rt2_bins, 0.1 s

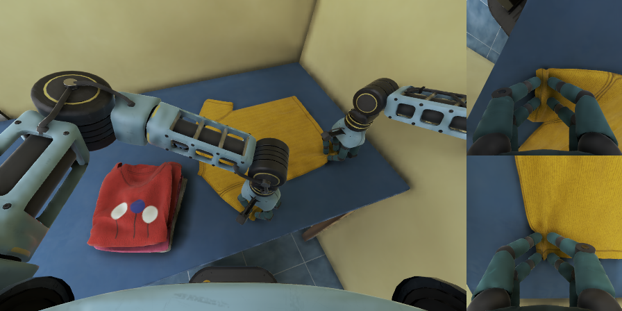R 483 -318 16, 1 0 -100, 95 32 1, 6, tips 18 -11 131, 19 12 131, -19 12 131, -19 -12 131. L 310 -65 16, 1 -1 -100, 58 81 0, 9, tips 19 12 131, 19 -13 131, -19 -14 131, -19 12 131. Base. Head 0 56. Camera 123 -1 537, 56 0 -83, 0 -100 0

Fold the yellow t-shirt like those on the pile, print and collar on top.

0 129 128 128 128 128 128 255 128 130 128 128 127 128 128 127 128 128 129 128 129 129 128 128 128 128 251 128 127 128 128 129 128 128 129 128 128 127 128 128 128 128 128 128
